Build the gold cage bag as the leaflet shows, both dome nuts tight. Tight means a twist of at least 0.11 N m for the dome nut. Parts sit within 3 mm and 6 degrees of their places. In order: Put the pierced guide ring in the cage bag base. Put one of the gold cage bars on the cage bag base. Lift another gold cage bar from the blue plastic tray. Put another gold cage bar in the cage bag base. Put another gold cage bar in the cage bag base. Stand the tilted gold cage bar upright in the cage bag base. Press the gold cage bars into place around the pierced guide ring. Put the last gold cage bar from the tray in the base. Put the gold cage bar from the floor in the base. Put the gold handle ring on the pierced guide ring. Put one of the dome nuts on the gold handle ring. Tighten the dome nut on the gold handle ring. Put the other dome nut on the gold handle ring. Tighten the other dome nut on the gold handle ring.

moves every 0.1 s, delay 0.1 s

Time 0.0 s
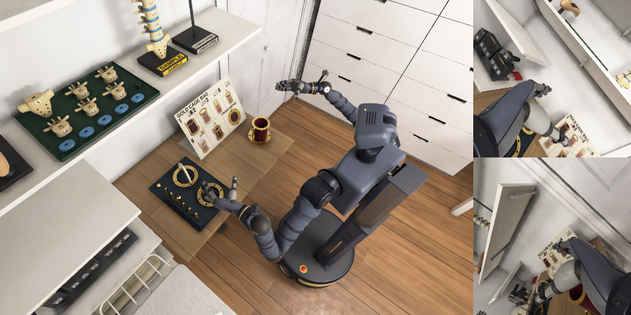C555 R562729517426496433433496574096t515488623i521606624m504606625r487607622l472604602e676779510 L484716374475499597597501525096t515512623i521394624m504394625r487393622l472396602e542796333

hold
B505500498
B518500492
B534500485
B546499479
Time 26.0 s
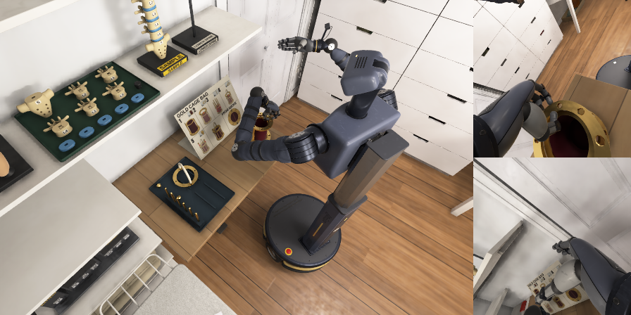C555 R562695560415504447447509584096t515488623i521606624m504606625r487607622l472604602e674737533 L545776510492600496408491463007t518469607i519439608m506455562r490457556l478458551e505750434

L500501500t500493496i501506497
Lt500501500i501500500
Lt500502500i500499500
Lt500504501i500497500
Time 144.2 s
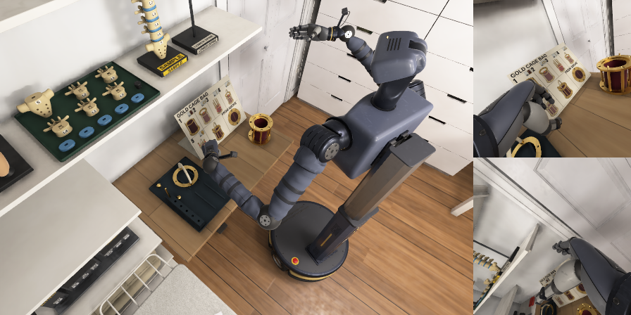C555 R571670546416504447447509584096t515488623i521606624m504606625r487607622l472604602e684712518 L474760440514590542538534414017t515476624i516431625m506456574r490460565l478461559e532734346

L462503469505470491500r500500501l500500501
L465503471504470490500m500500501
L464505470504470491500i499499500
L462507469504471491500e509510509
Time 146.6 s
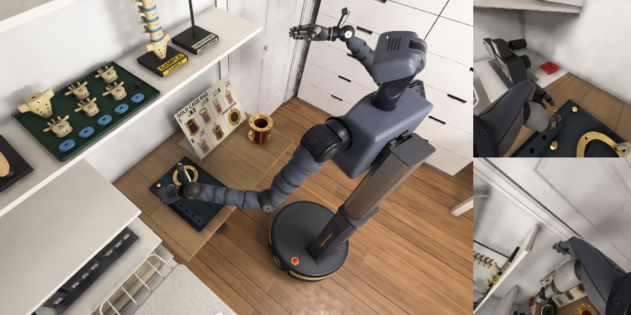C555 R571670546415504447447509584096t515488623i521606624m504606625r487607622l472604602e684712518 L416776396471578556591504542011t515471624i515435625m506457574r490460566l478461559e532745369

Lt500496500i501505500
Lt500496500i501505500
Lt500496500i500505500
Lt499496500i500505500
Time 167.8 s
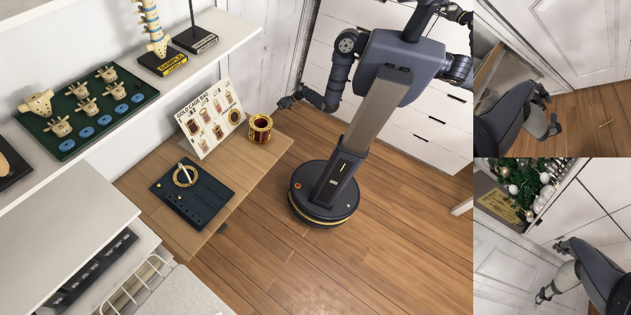C555 R759670622409504542542508590096t515488623i521606624m504606625r487607622l472604602e798712512 L581837594500600500597500478012t518472606i517434608m506457574r490460566l478461560e626754518

R500513500e500513500 L500513500e501514499
R500515500e500516500 L500516500e500516499
R500520500e500520500 L500520500e500519500
R500523500e499522499 L500523500e500521501
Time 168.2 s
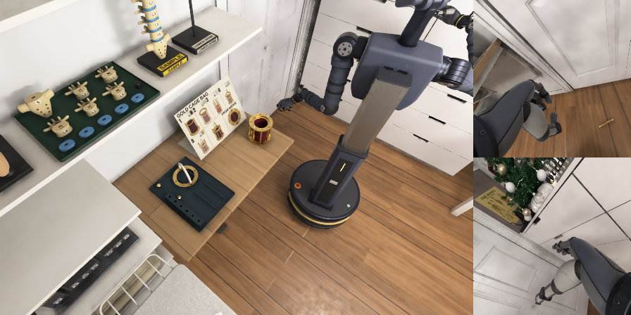C555 R760676621409504542542508590096t515488623i521606624m504606625r487607622l472604602e798717512 L581843594500600500597500478012t518472606i517434608m506457574r490460566l478461560e626759518

R500526500e499524498 L500526500e500522502
R500525500e499523499 L500525500e500522502
R500522500e500522500 L499522500e500521500
R500520500e500521500 L499520500e500521499
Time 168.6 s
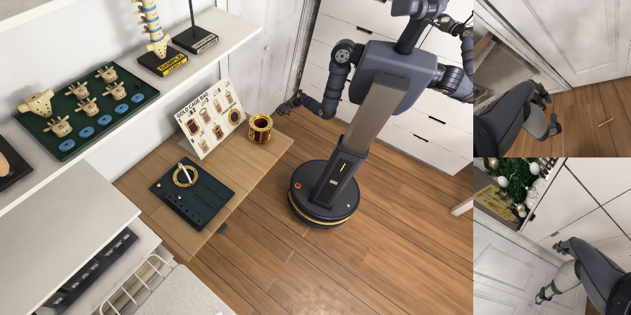C555 R760686622409504542542509590096t515488623i521606624m504606625r487607622l472604602e797727511 L581853594500600500597500478012t518472606i517434608m506457574r490460566l478461560e626769519

R500520500e500521500 L500520500e500521499
R500521500e500521500 L501521500e500521500
R500521500e500521500 L500522500e500521500
R500521500e500521500 L500521500e500521500
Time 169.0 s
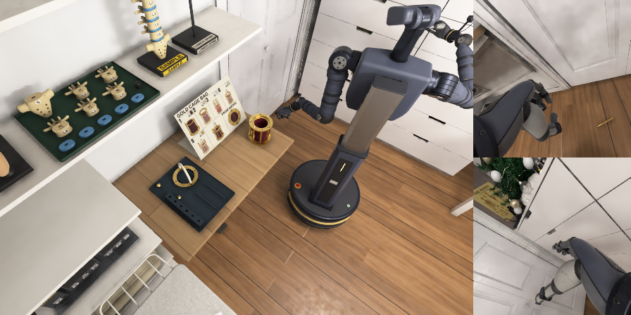C555 R760695622409504542542508590096t515488623i521606624m504606625r487607622l472604602e797736511 L581862594500600500597500478012t518472606i517434608m506457574r490460566l478461560e626778519

R499521500e500521500 L500521500e500521500
R499520500e500521500 L500520500e500521499
R500522500e500522500 L500522500e500521500
R500521500e500521500 L500521500e500521500
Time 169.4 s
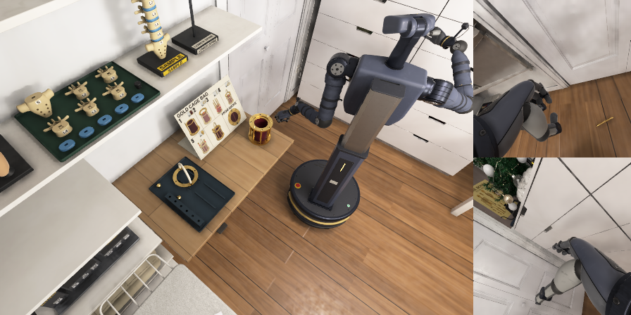C555 R759704622409504542542509590096t515488623i521606624m504606625r487607622l472604602e797745511 L581871594500600500597500478012t518472606i517434608m506457574r490460566l478461560e626787519

R500520500e500520500 L500520500e500521499
R500520499e500521500 L500521500e500521499
R500521499e500521500 L500521499e501521499
R500522500e500521500 L500521500e501521500
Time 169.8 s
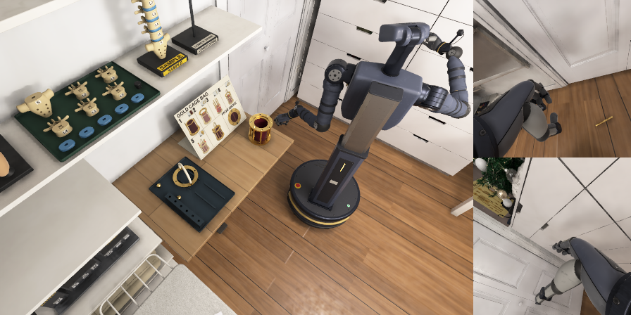C555 R760713622409504542542509590096t515488623i521606624m504606625r487607622l472604602e797754511 L581880594500600500597500478012t518472606i517434608m506457574r490460566l478461560e626796519

R500520500e500520500 L500520500e500521500
R500521500e500521500 L500521500e500521500
R500521500e500521500 L500521500e500521500
R500520500e500521501 L500520500e500521499
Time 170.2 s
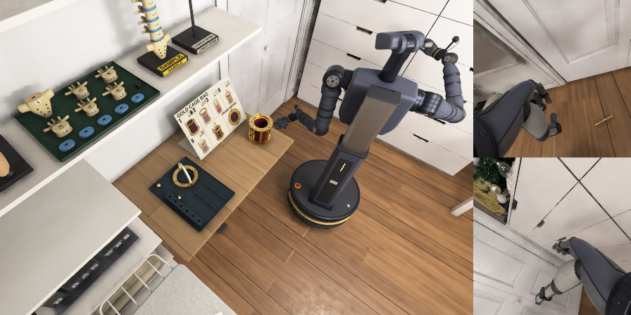C555 R760723621409504542542508590096t515488623i521606624m504606625r487607622l472604602e797763511 L581889594500600500597500478012t518472606i517434608m506457574r490460566l478461560e626805519

R500521500e500521500 L500521500e500521500
R500520500e500521500 L500521500e500521500
R500521500e500521500 L500521500e500521500
R500520500e500521500 L500520500e500521499
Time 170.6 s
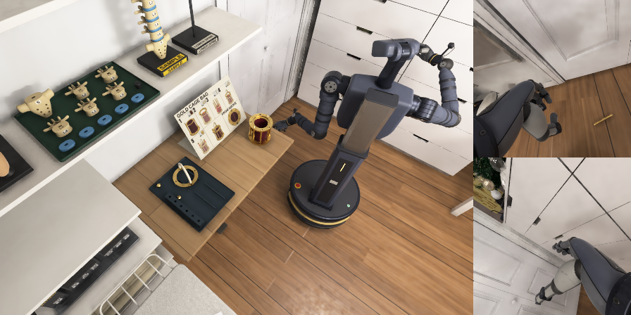C555 R760732622409504542542509590096t515488623i521606624m504606625r487607622l472604602e797772511 L581899594500600500597500478012t518472606i517434608m506457574r490460566l478461560e626814519

R500521500e500521500 L500521500e500521499
R500521500e500521500 L500521500e500521500
R500521500e500521500 L500521500e500521500
R500519500e500520501 L499518500e500521499
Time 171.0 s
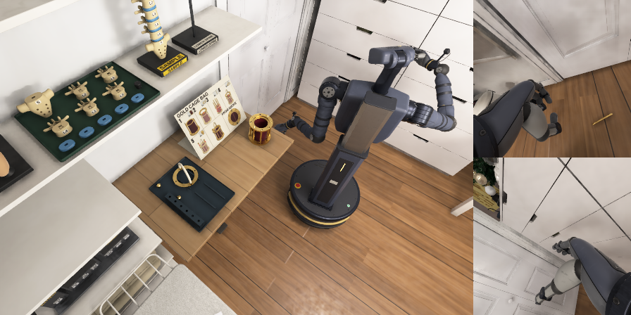C555 R760741622409504542542508590096t515488623i521606624m504606625r487607622l472604602e798781511 L581907594500600500597500478012t518472606i517434608m506457574r490460566l478461560e626823519

R499515500e501518502 L500515500e500520497
R499510500e501513502 L500511500e500516497
R500507500e500508501 L500507500e500509499
hold
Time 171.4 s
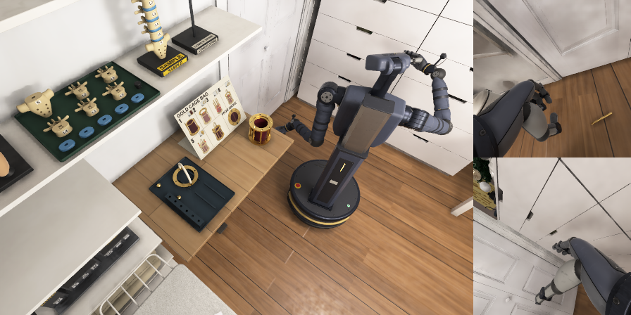C555 R759747622409504542542509590096t515488623i521606624m504606625r487607622l472604602e798789512 L581914594500600500597500477012t518472606i517434608m506457574r490460566l478461560e626831518

hold
L500501500
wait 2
L500501500
R500502499 L500503500
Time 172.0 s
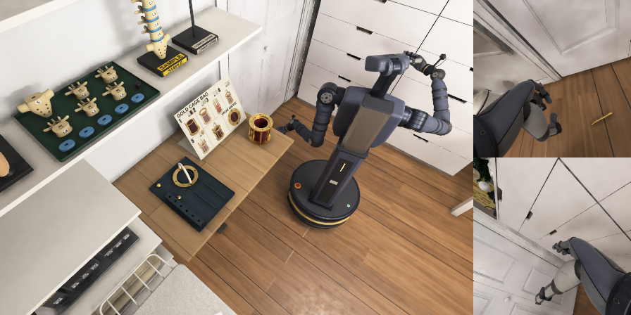C555 R760748622409504542542509590096t515488623i521606624m504606625r487607622l472604602e798790512 L581915594500600500597500478012t518472606i517434608m506457574r490460566l478461560e626832518

R500506500e500506499 L500506500e500506500
R500510500e500511500 L500510500e500511499
R500514500e500515501 L500514500e501515499
R500517500e500518500 L500517500e501518499
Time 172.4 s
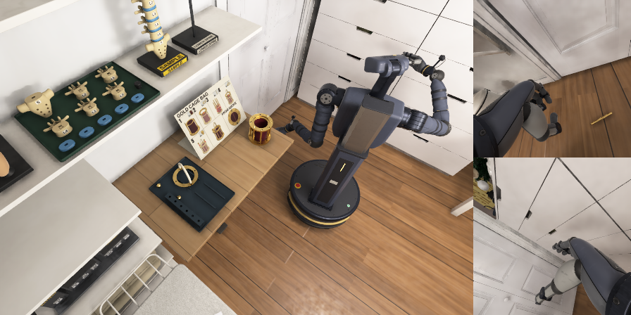C555 R760750622409504542542509590096t515488623i521606624m504606625r487607622l472604602e798792512 L581917594500600500597500478012t518472606i517434608m506457574r490460566l478461560e626834518

R499521500e500521500 L500521500e500521500
R500525500e500523499 L500524500e500522501
R500528500e499524498 L500527500e500522503
R500525500e499523499 L500525500e500521501
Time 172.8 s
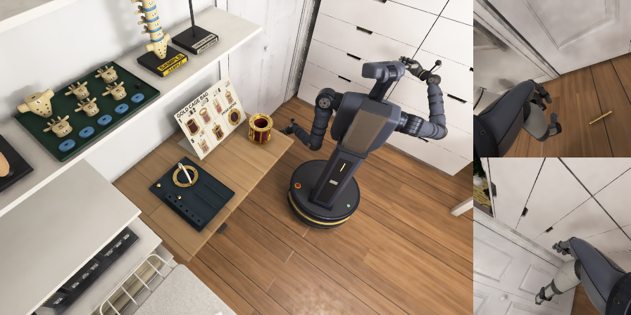C555 R759759621409504542542508590096t515488623i521606624m504606625r487607622l472604602e798801512 L581926594500600500597500478012t518472606i517434608m506457574r490460566l478461560e626843519

R500521500e500521500 L500521500e500521500
R500519500e500520500 L500520500e500521499
R500521500e500521500 L500521499e500521499
R500522500e500522500 L500522500e500521500
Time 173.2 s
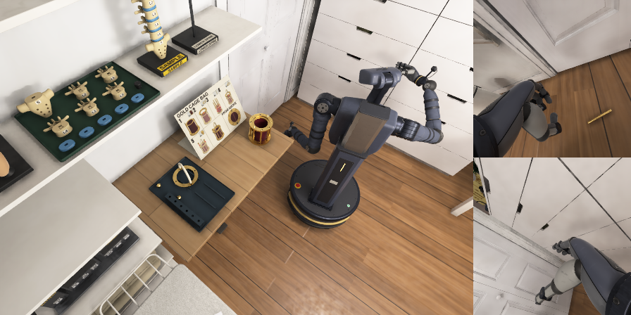C555 R760769622409504542542508590096t515488623i521606624m504606625r487607622l472604602e798810511 L581936594500600500597500478012t518472606i517434608m506457574r490460566l478461560e626852519

R500522500e500522500 L500522500e500521500
R500520500e500521500 L500521500e500521500
R500521500e500521500 L500521500e500521500
R500521500e500521500 L500521500e500521500
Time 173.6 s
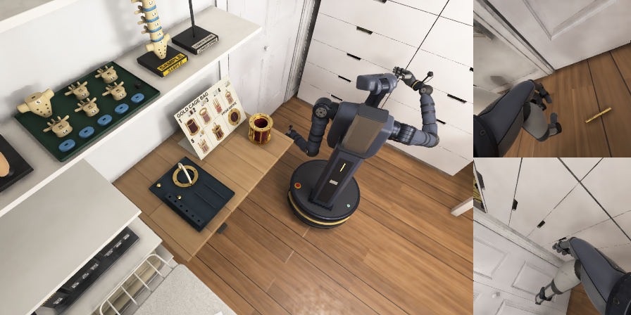C555 R760779622409504542542509590096t515488623i521606624m504606625r487607622l472604602e797819511 L581945594500600500597500478012t518472606i517434608m506457574r490460566l478461560e626861519

R500521500e500521500 L500520500e500521499
R500521500e500521500 L500521500e500521500
R500520500e500521500 L500521500e500521500
R500520500e500521500 L500520500e500521500
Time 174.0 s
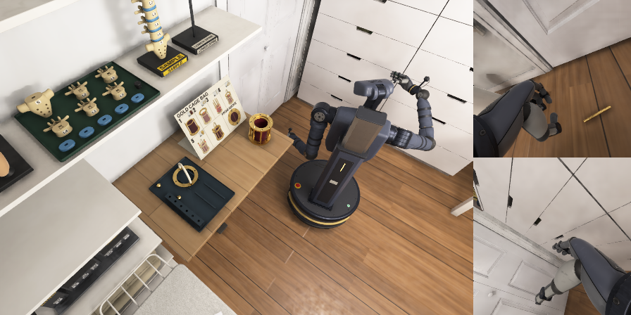C555 R760788622409504542542508590096t515488623i521606624m504606625r487607622l472604602e797828511 L581954594500600500597500478012t518472606i517434608m506457574r490460566l478461560e626870519

R500521500e500521500 L500521500e500521500
R499521500e500521500 L500521500e500521500
R499521500e500521499 L500521500e500521500
R500520499e500520500 L500520500e500521499
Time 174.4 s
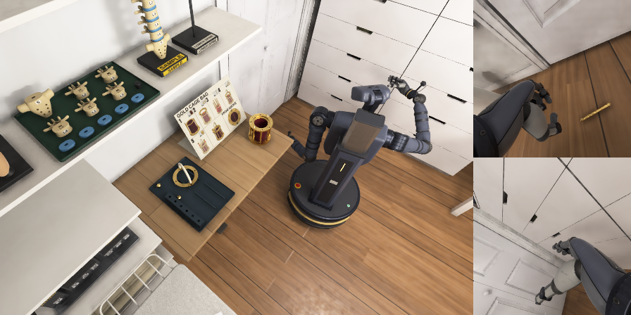C555 R760797622409504542542509590096t515488623i521606624m504606625r487607622l472604602e797837512 L581964594500600500597500478012t518472606i517434608m506457574r490460566l478461560e626879519

R500520499e500521500 L500520500e500521499
R500522500e500522500 L500522500e500521500
R500522500e500521500 L500522500e500521500
R500521500e500521500 L500520500e500521500
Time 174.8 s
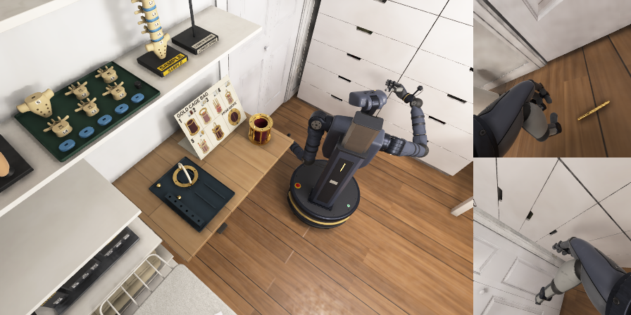C555 R760805621409504542542508590096t515488623i521606624m504606625r487607622l472604602e797846511 L581972594500600500597500478012t518472606i517434608m506457574r490460566l478461560e626888519

R500520500e500520500 L500520500e500521499
R500521500e500521500 L500522500e500521500
R500521500e500521500 L500521500e500521500
R500521500e500521500 L500520500e500521500
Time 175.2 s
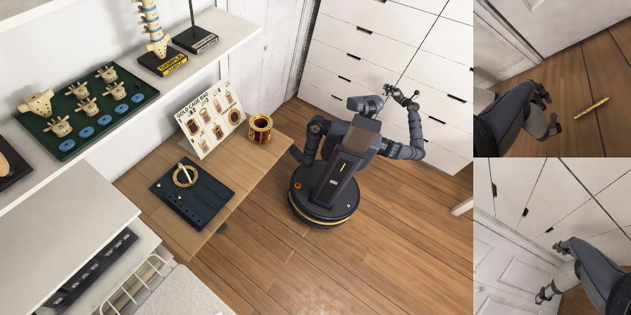C555 R760815621409504542542508590096t515488623i521606624m504606625r487607622l472604602e798855511 L581982594500600500597500478012t518472606i517434608m506457574r490460566l478461560e626897519

R500519500e500520501 L500520500e500521499
R500517500e501520502 L500518500e500521498
R500514500e501517502 L500514500e501519497
R500510500e501512501 L500510500e501513498
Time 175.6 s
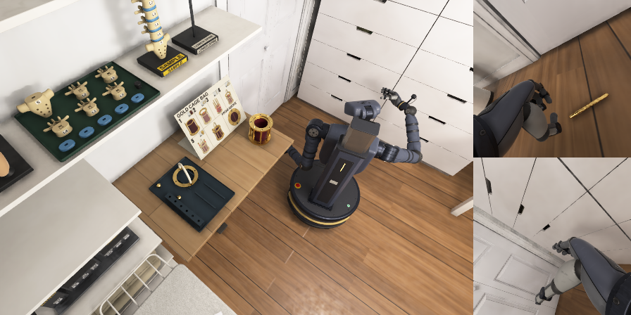C555 R760823621409504542542509590096t515488623i521606624m504606625r487607622l472604602e798864512 L581990594500600500597500478012t518472606i517434608m506457574r490460566l478461560e626906519

R500506500e500506500 L499506500e500506500
Le500502500
L500501500
hold
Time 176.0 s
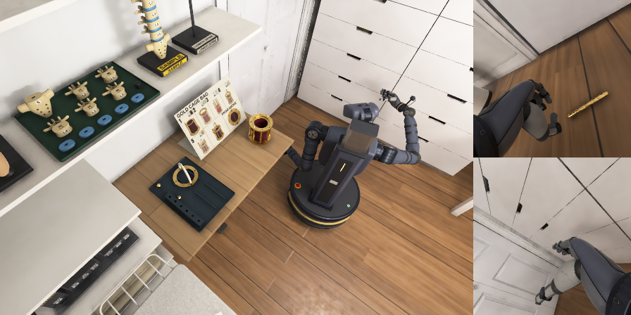C555 R760826621409504542542509590096t515488623i521606624m504606625r487607622l472604602e798867512 L581993594500600500597500478012t518472606i517434608m506457574r490460566l478461560e626910518

hold
L501508501t500499500i500502500e493500503
L502517502i500502499m500500499r500500499l500500499e486501507
L503523502500499500500i500501500m500500501r499500500l501500500e484501510
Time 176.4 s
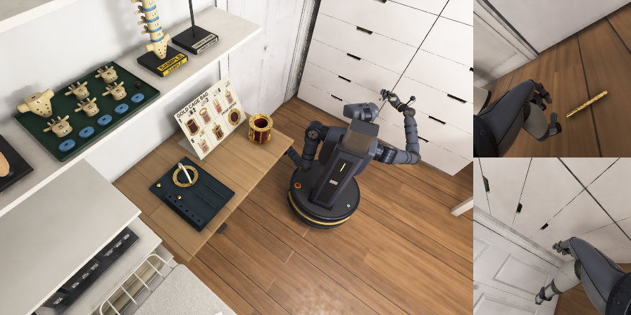C555 R760826621409504542542509590096t515488623i521606624m504606625r487607622l472604602e798867512 L581995595500600500597500478011t518472606i517435608m506457574r490460566l478461560e625910519

L503524503501499500500t500499500i500501500m500500499r500500499l501500499e485502513
L502521502m500500501r500500501l500500501e486501513
L502516501e487500510
L501509501e492500506
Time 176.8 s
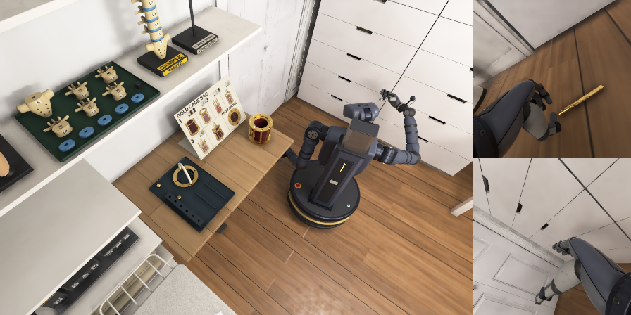C555 R760826622409504542542509590096t515488623i521606624m504606625r487607622l472604602e798867512 L582999596500600500598500478010t518471606i518436608m506457574r490460566l479461559e619910523

Le497501503
hold
hold
L500508499500499500500e494500506
L500516499e490500513
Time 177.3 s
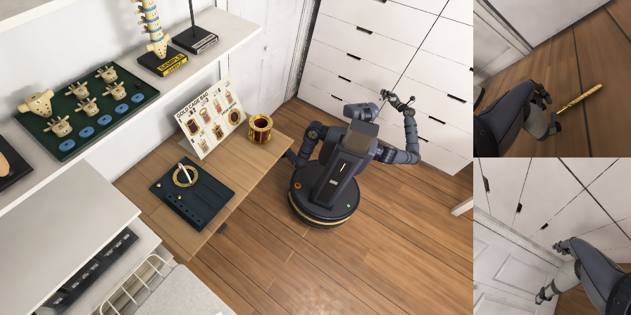C555 R760826622409504542542509590096t515488623i521606624m504606625r487607622l472604602e798867512 L583999596500600500598500478009t518470606i518436608m506457574r490460566l478461560e616910525

L500519500499499500500e494501516
L500517499
L500513499
L500508500
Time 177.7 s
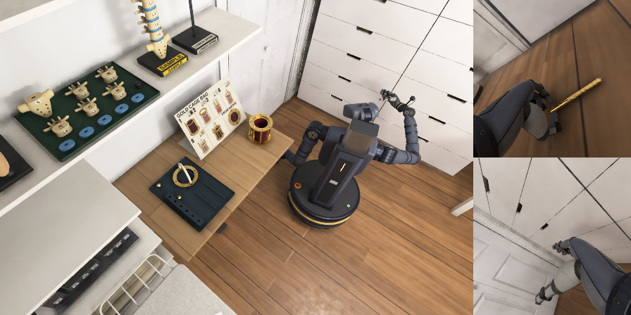C555 R760826622409504542542509590096t515488623i521606624m504606625r487607622l472604602e798868512 L583999596500600500598500480009t518470606i518436608m506457574r490460566l478461560e614911531

L500504500
Li500499501
hold
Lt500500501
Lt500496501i500503502
Li500504501
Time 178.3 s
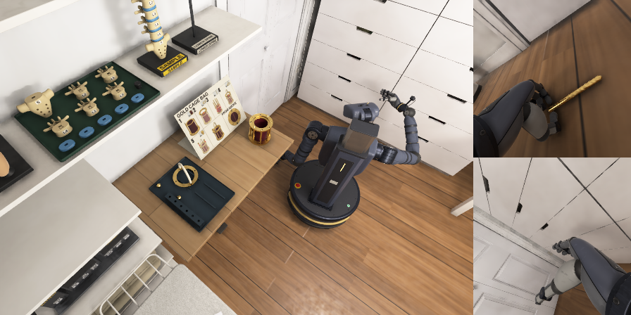C555 R760826621409504542542508590096t515488623i521606624m504606625r487607622l472604602e798868512 L582999595500600500598500480009t518470606i518436607m506457574r490460566l478461560e614911532

Lt500495500
Li501505500
hold
Lt500498500i501505500
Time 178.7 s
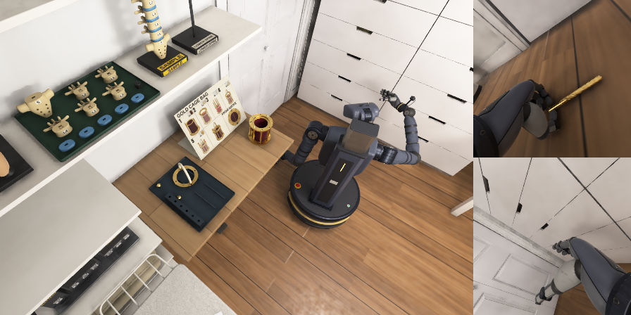C555 R760826621409504542542508590096t515488623i521606624m504606625r487607622l472604602e798868512 L582999595499600500598501480004t518466606i518439607m506457574r490460566l478461560e614911532

Lt500498500
Li500504500
Lt500501500i499500500
Lt500500499i500502499m500500499r500500499l501500499
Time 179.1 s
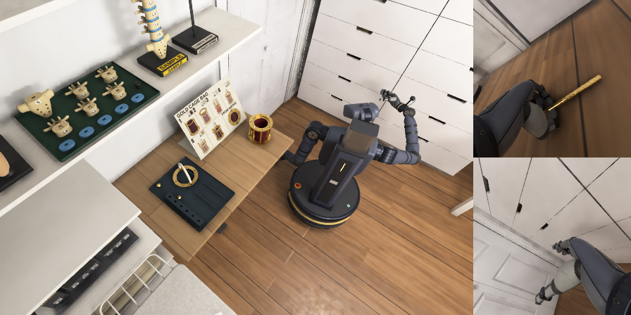C555 R760826621409504542542508590096t515488623i521606624m504606625r487607622l472604602e798868512 L582999596499600500598501480000t518464606i519441608m506457574r490460566l478461560e614911532

Lt500499498i500503498m500500497r500500497l501500497
hold
Lt500498499m500500497r500500497l501500497
Li500503500m500500497r500500497l500500498
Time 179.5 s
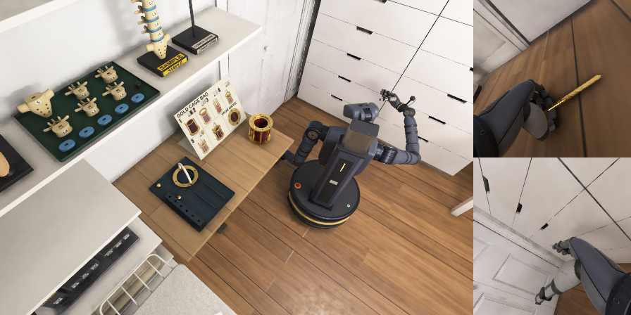C555 R760826621409504542542509590096t515488623i521606624m504606625r487607622l472604602e798868512 L582999596500600500598500480000t518464605i519442606m506457572r490460564l479461558e614911532

Lm500500497r500500497l500500498
Lm500500497r500500497l500500498
Lm500500497r500500497l500499498
Lm500500497r500499498l500499498
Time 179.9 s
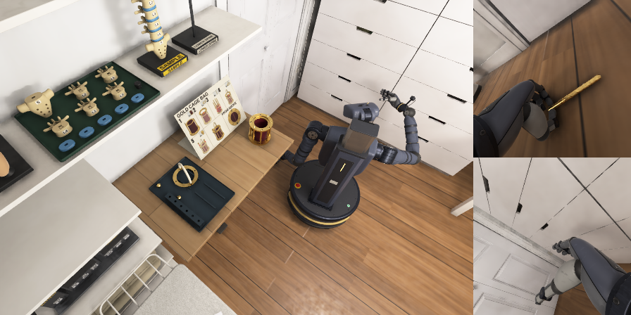C555 R760826621409504542542508590096t515488623i521606624m504606625r487607622l472604602e798868512 L582999596500600500598500480000t518464605i519442606m506457568r490460561l479461555e614911532

hold
Lm500499498r500499499l500499499
L502501500r499499499l500499499
L502498500
L502495500r500499499
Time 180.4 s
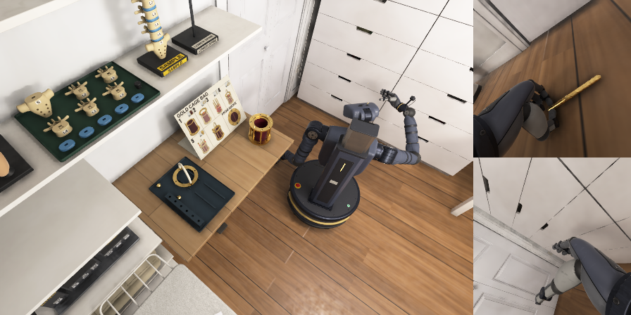C555 R760826621409504542542508590096t515488623i521606624m504606625r487607622l472604602e798868512 L582999596500600500598500480000t518464605i519443607m507456565r490459558l478459553e614911532

L500492500t501497499i501503499
L500490500e494498492
L500488499e488497490
L500485500t500497499i500503499e484496490
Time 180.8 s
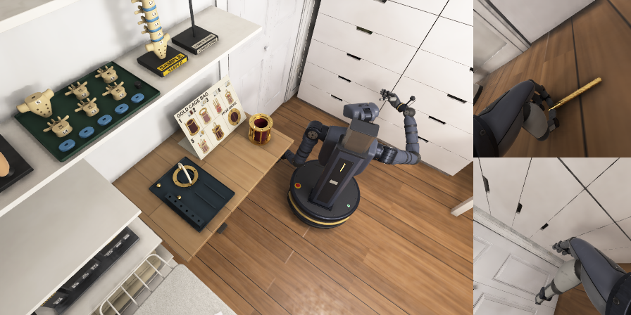C555 R760826622409504542542509590096t515488623i521606624m504606625r487607622l472604602e798868512 L583999596500600500598500480000t518464606i519443607m507456564r490458557l478459552e613910530

L500479500e480494488
L501474500e475492487
L500472500e471491488
L500471500e475491489
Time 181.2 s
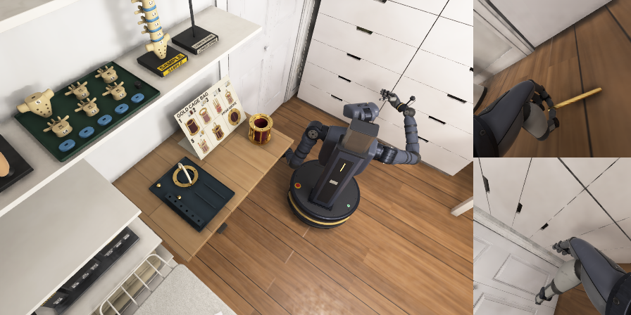C555 R760826621409504542542508590096t515488623i521606624m504606625r487607622l472604602e798867512 L583999596500600500598500480000t518464606i519443607m507456564r490458557l478459552e605908524

L500471500e483492489
L500471500e489493489
L499471501
L500471500
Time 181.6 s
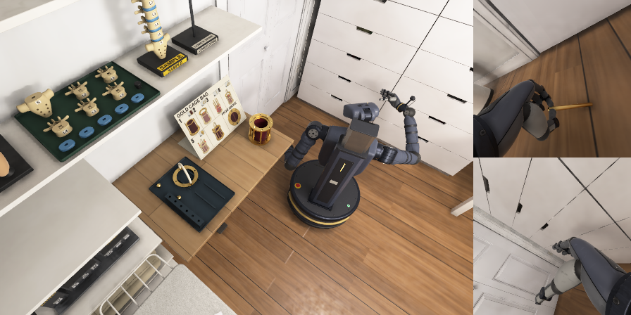C555 R760826622409504542542509590096t515488623i521606624m504606625r487607622l472604602e798867512 L583990595500600500598500480000t518464606i519443608m507456564r490458557l478459552e597905519

L500474500
L500478500
L499487500
L500495500
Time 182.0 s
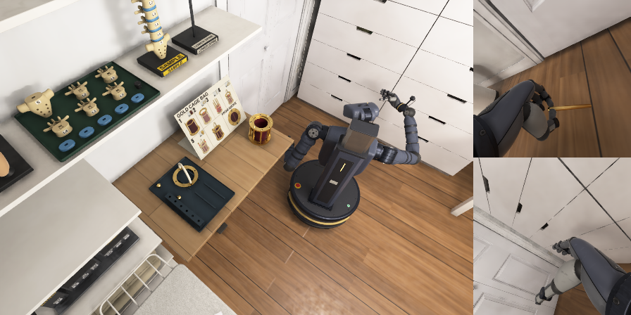C555 R760826622409504542542508590096t515488623i521606624m504606625r487607622l472604602e798867512 L583979595500600500598500480000t518464606i518443608m507456564r490458557l478459552e595903515

Li501504498
hold
hold
Le509503497
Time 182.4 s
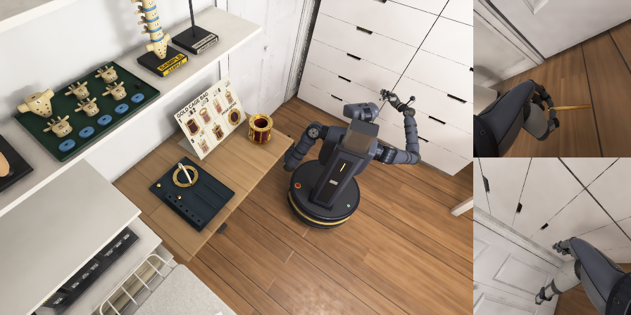C555 R760826622409504542542509590096t515488623i521606624m504606625r487607622l472604602e798867512 L583978595500600500598500480000t518464606i519443608m507456564r490458557l478459552e595902515

Le522507494
Le530509493
L500500500e532508494
Le524505497
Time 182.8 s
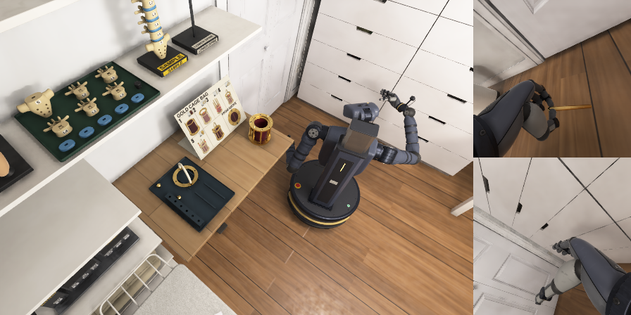C555 R760826622409504542542509590096t515488623i521606624m504606625r487607622l472604602e798868512 L583978595500600499598500480000t518464606i519443608m507456564r490458557l478459552e602905513

hold
hold
hold
hold
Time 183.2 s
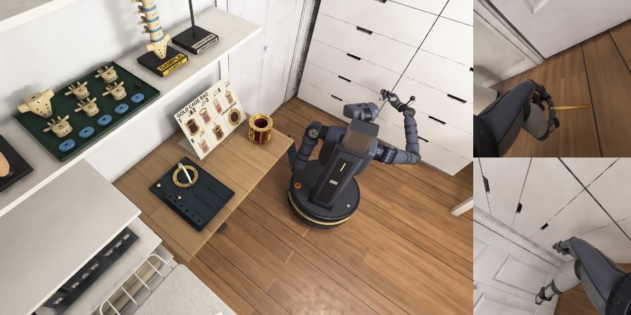C555 R760826622409504542542508590096t515488623i521606624m504606625r487607622l472604602e798867512 L583978595500600499598500480000t518464606i519443608m507456564r490458557l478459552e608906512

R500498500 L500498500
R500494500e500494500 L500494500e501495500
R500489500e500489500 L500490500e501489500
R500485500e500485500 L500486500e501484500
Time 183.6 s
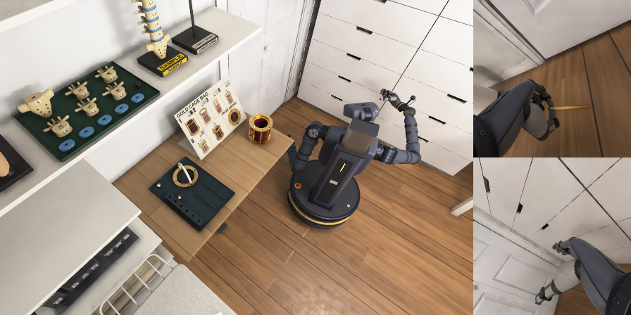C555 R760824622409504542542509590096t515488623i521606624m504606625r487607622l472604602e798867512 L583976595500600500598500480000t518464606i519443608m507456564r490458557l478459552e609905512

R500482500e500482500 L500482500e500481500
R500478500e500479500 L500478500e500479500
R500475500e501477501 L500475500e500478499
R500473500e501476502 L500473500e500478498
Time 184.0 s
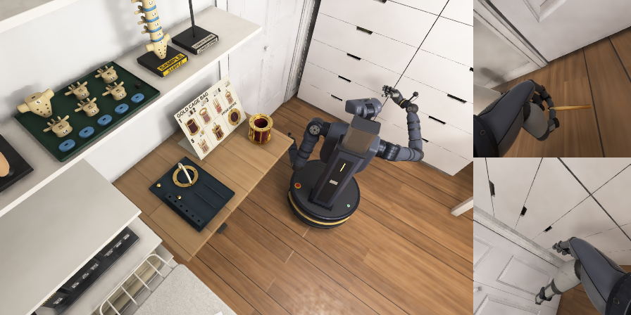C555 R760815622409504542542509590096t515488623i521606624m504606625r487607622l472604602e798859512 L583968595500600500598500480000t518464606i519443608m507456564r490458557l478459552e609898512

R500476500e501477501 L500476500e500479499
R500479500e500479500 L500479500e500479500
R500480500e500480499 L500480500e500479500
R500479500e500479500 L500479500e500479500
